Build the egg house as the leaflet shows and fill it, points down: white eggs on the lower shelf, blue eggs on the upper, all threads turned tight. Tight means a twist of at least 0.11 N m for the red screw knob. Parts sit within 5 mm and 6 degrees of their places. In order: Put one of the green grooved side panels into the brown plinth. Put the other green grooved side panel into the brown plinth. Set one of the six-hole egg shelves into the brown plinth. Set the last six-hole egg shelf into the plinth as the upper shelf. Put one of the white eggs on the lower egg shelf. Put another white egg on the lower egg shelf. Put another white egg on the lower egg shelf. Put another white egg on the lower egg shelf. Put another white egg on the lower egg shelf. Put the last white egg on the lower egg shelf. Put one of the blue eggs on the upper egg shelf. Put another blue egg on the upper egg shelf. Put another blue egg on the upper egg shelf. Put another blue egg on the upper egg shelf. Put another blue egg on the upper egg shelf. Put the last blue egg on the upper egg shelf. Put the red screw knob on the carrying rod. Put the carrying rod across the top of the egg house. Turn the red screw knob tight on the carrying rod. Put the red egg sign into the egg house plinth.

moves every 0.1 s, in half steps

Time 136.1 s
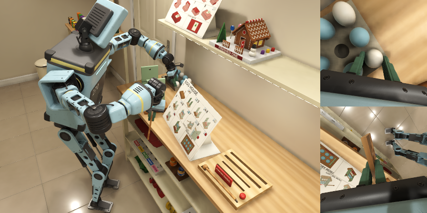C535 R491693503488598512401487506008e440646445 L536736667533594488467500406042e454652699

L497484501
L497464501
L501434498
L497416493504504500500
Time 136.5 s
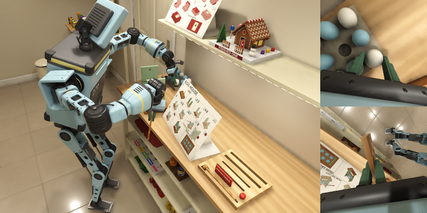C535 R491693503487598512401487506008e440646445 L536729667533594488467500406042e452650701

L486422470517522499500
L477438443529542499500
L471448427536554499500
L469452421540558500500e530464472
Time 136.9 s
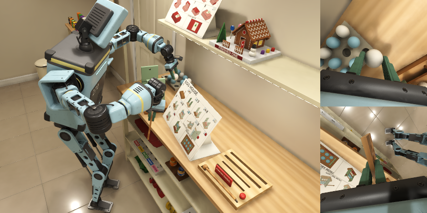C535 R491693502487598512401487506008e440646445 L532714656531595497442517420042e453644700

L468452420540560500500e534458465
L468452420540560500500e535454460
L468454420540560500500
L469454421539560499500
